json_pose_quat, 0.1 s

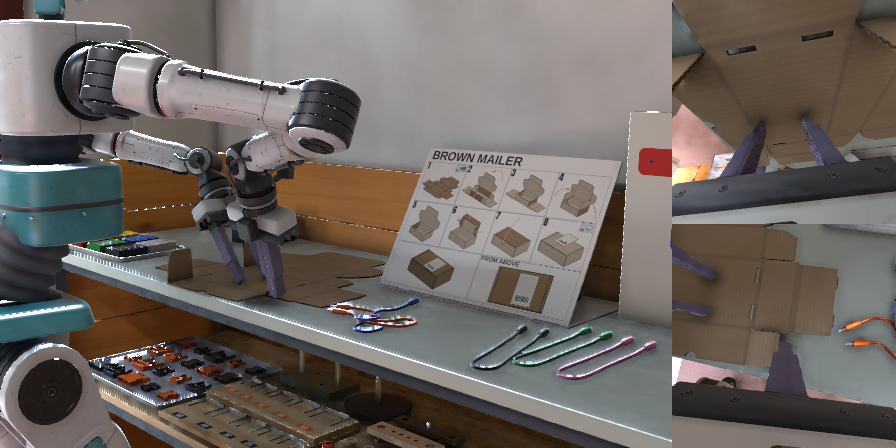R 378 -193 31, 33 14 -93, 7 -99 -12, 0. L 450 -29 19, 3 -58 -82, 100 5 0, 60. Base. Camera -577 -1350 393, 68 72 -16, 73 -69 0
{"right": {"position": [0.378, -0.193, 0.031], "rotation": [0.065, -0.983, -0.024, -0.171], "gripper": 0.000}, "left": {"position": [0.450, -0.029, 0.019], "rotation": [0.219, 0.658, 0.690, -0.208], "gripper": 0.060}, "base": [0.000, 0.000, 0.000]}

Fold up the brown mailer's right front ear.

{"right": {"position": [0.376, -0.171, 0.047], "rotation": [0.155, -0.974, -0.007, -0.164]}, "left": {"position": [0.449, -0.030, 0.002], "rotation": [0.214, 0.658, 0.693, -0.203]}}
